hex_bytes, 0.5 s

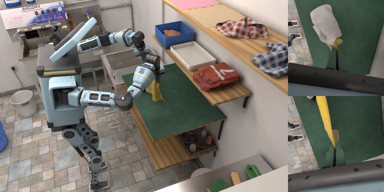R 43 939 1290, 13 96 27, 93 -21 29, 4. L -40 940 1547, 19 98 5, 98 -19 4, 3. Base. Camera 2092, -3 64 77, 100 5 0

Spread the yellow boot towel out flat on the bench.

61775F7958457EF822FFF6057D87F58127807F2FFF800800800
